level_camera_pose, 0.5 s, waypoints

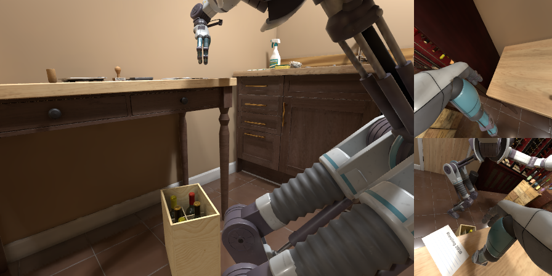R -9 -84 1133, 1 100 1, -8 1 -100, 88, tips 21 4 153, 30 112 155, 6 112 154. L -563 -254 541, 0 100 0, 100 0 -9, 119, tips 22 14 152, 30 -130 154, 6 -130 154. Camera 863, -1 26 97, 100 3 0
R498479533501600501492501400088t500500500i500500500m500500500 L359437385500600500600500491119t500500500i500500500m500500500

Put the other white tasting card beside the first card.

R456476509501600500535500406088
